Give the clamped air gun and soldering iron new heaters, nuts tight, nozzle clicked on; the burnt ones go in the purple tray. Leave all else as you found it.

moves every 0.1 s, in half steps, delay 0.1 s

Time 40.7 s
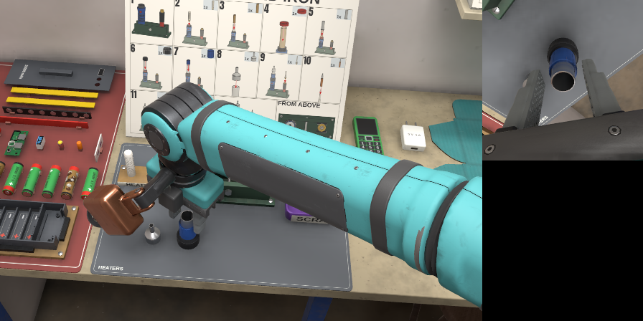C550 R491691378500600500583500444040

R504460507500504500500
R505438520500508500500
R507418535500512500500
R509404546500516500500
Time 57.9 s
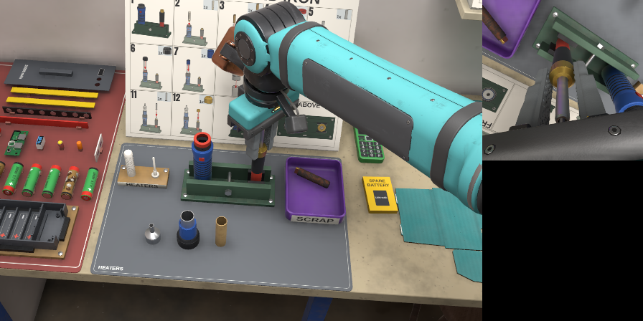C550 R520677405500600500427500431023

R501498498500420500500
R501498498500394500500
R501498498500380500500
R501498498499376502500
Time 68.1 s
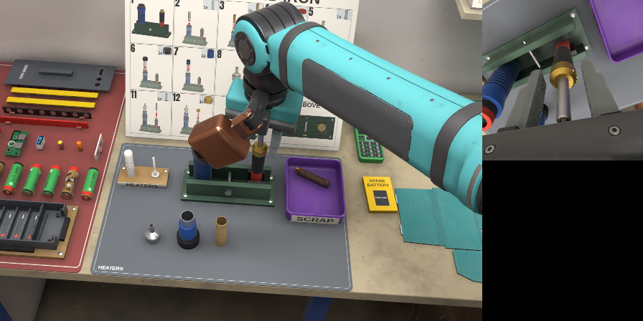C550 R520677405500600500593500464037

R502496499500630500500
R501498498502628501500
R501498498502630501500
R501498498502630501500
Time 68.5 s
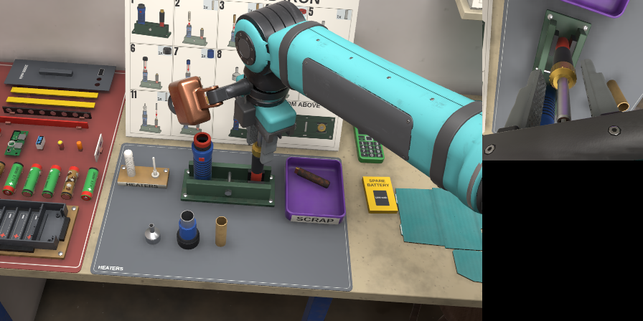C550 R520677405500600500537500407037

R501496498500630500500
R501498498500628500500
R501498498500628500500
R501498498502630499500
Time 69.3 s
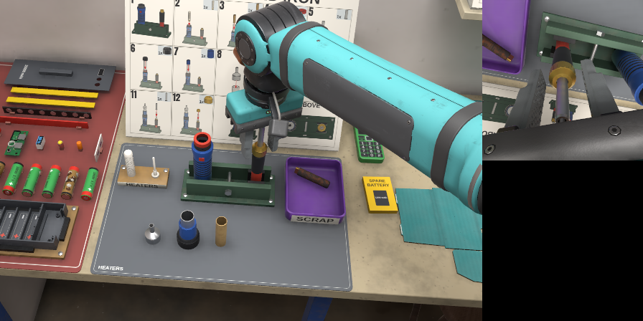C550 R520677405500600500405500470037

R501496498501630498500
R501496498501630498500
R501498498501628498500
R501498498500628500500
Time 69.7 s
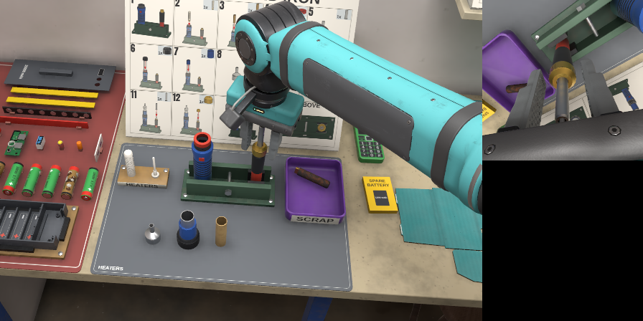C550 R520677405500600500413500550037

R501498498500630500500
R501498498500630500500
R501498498498630499500
R501498498498628499500
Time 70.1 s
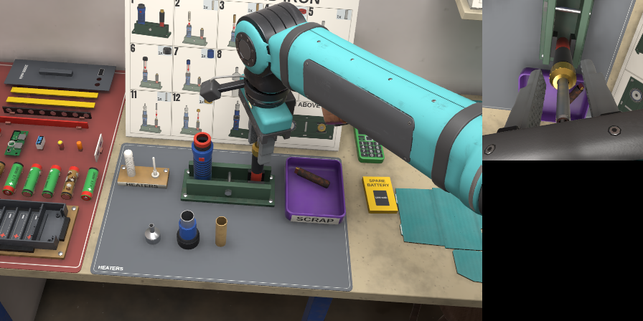C550 R520677405500600500477500597037

R502498501498626499500
R502498501500606500500
R502496499500582500500
R501496498500546500500
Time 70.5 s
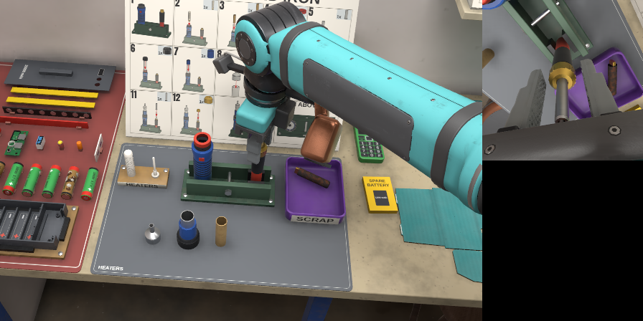C550 R520677405500600500549500587037

R501498498500520500500
hold
R501498498
hold
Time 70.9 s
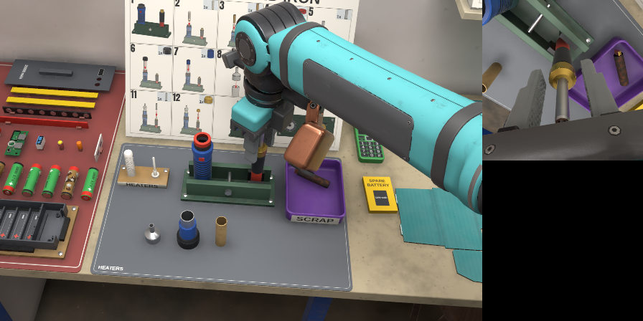C550 R520677405500600500561500579037

hold
hold
R501498498500500500477
hold
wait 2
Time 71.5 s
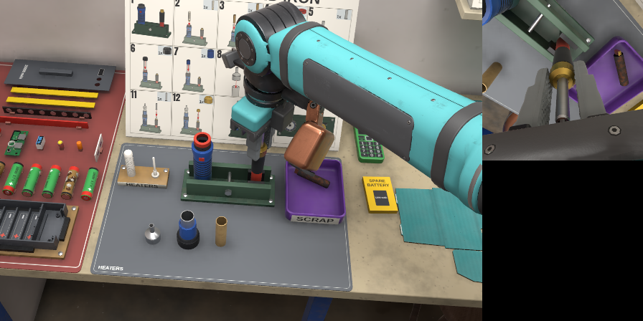C550 R520677405500600500561500579024

R501498498500488500500
R501498498500466500500
R501498498500434500500
R501498498500404500500
R501498498500382500500
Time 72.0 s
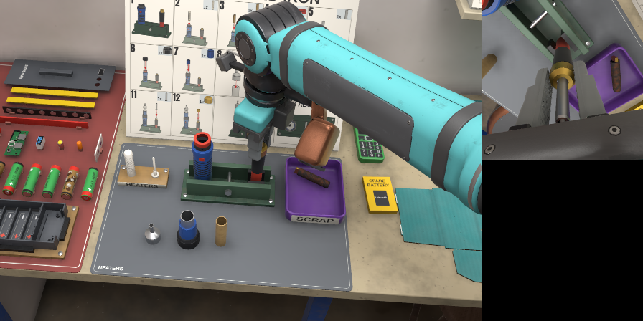C550 R520677405500600500545500589023

R501498498500374500500
R501498498500372500500
R501498498500372500500
R501498498500372500500
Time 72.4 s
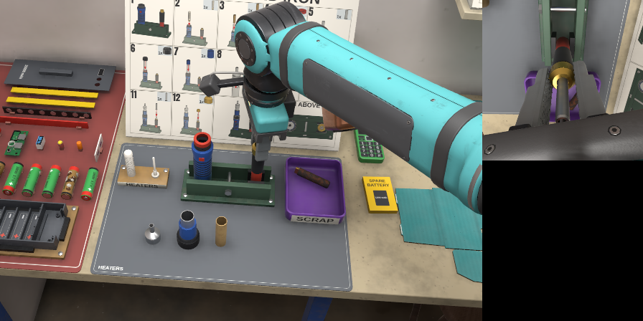C550 R520677405500600500470500595023

R501498498500370500500
R501498498500370500500
R501498498500370500500
R501498498500372500500
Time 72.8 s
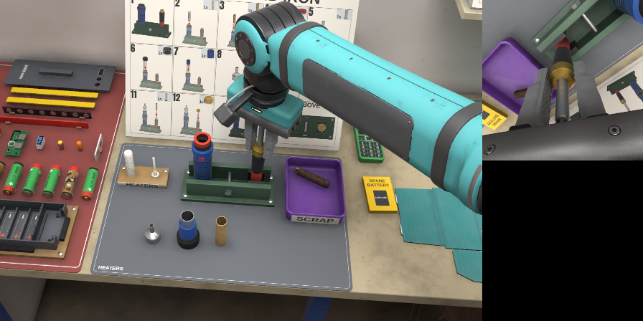C550 R520677405500600500410500543023

R501498498500372500500
R500498500500372500500
R500498500499372502500
R500498500499372502500
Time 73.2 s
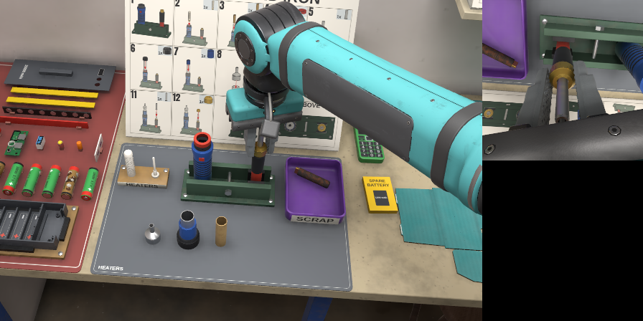C550 R520677405501600500407501464023

R500498500499370502500
R501498498499370502500
R501498498499370502500
R501498498499372502500
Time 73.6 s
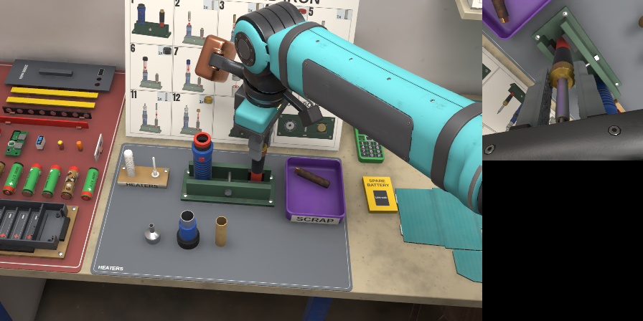C550 R520677405501600500463501407023

R501498498499372502500
R501498498498372501500
R501498498498370499500
R501498498498370499500
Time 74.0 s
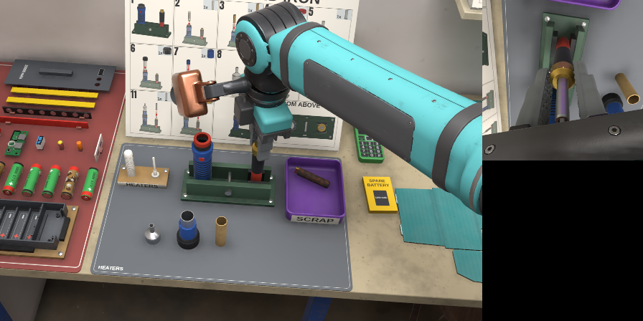C550 R520677405500600501542501409023

R501498498500372500500
R501500498500372500500
R501500498500372500500
R501500498500382500500
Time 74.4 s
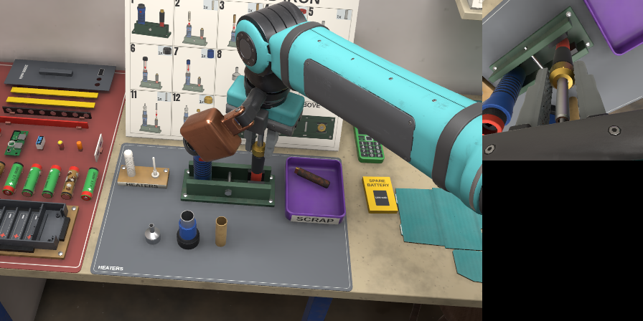C550 R520677405500600500595500469023

R501500498498404499500
R501500498500436500500
R501500498500468500500
R501500498500490500514
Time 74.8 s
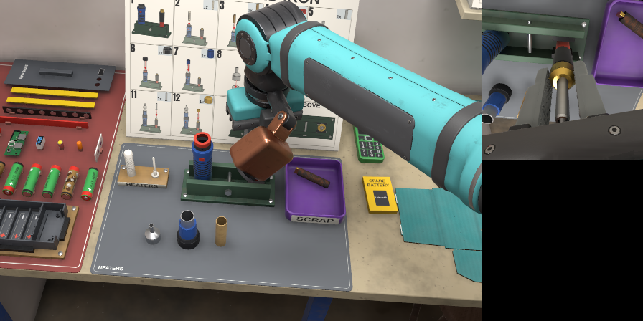C550 R520677405500600500595500531023

hold
hold
hold
R501496498500514500500
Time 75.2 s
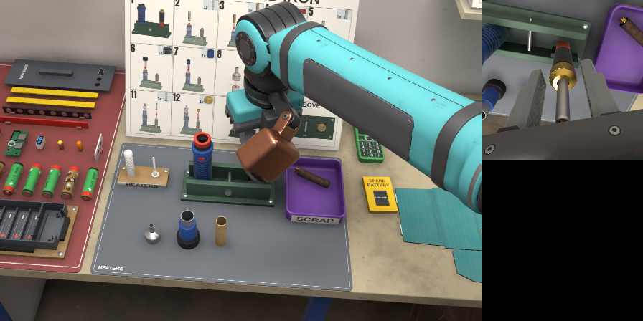C550 R520677405500600500594500535037

R501496498500536500500
R501496498500568500500
R501498498500598500500
R501498498500618500500
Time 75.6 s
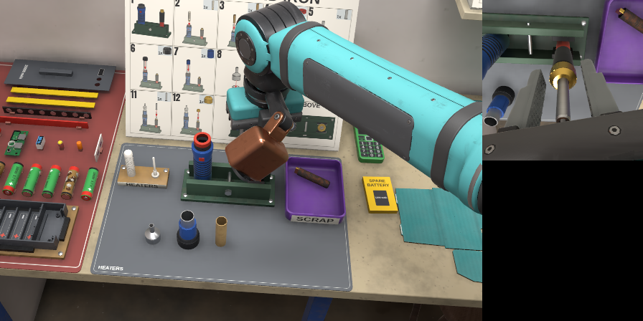C550 R520677405500600500599500516037

R502498499500628500500
R502498499500630500500
R502498499500630500500
R501498498502630501500
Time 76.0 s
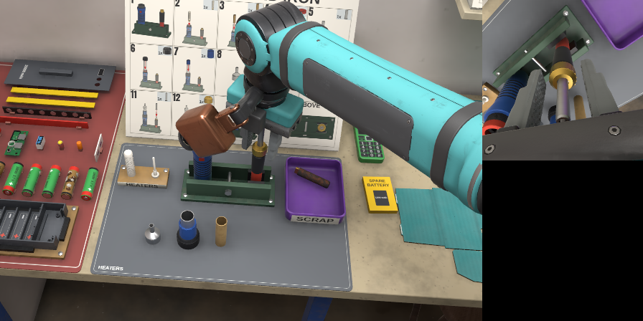C550 R520677405500600500582500442037

R501498498502630501500
R501496498502630501500
R501496498500630500500
R501496498500630500500
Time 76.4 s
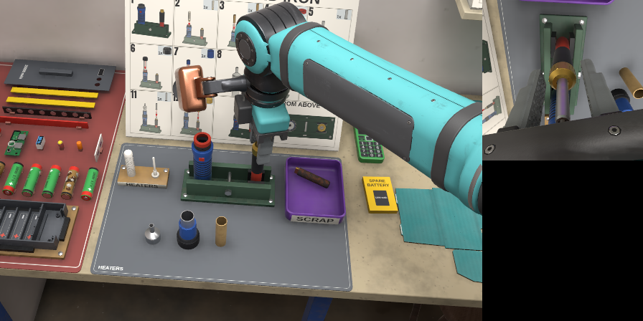C550 R520677405500600500513500401037

R501498498500630500500
R501498498501628498500
R501498498501628498500
R501498498501630498500
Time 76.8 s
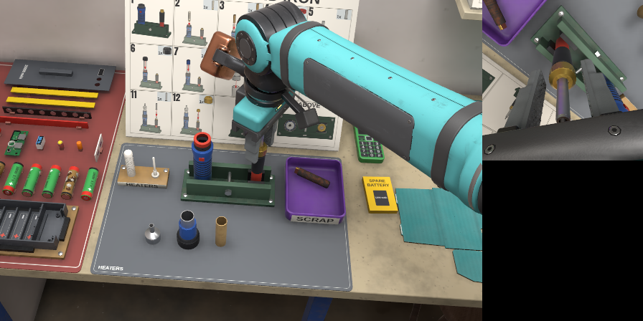C550 R520677405500600500436500423037

R501498498502630499500
R501498498502630499500
R501498498500630500500
R501498498500630500500
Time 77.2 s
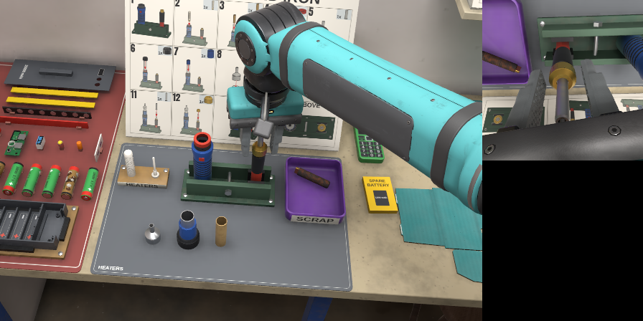C550 R520677405500600500400500495037

R501496498500630500500
R501496498501628498500
R501496498501628498500
R500498500498630499500
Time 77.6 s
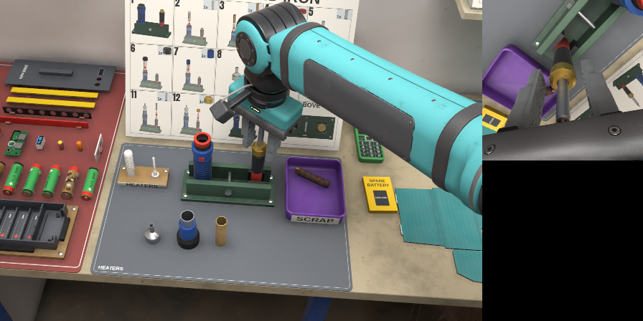C550 R520677405500600500428500570037

R500498500500630500500
R502498501500630500500
R502498499500630500500
R501498498498618499500
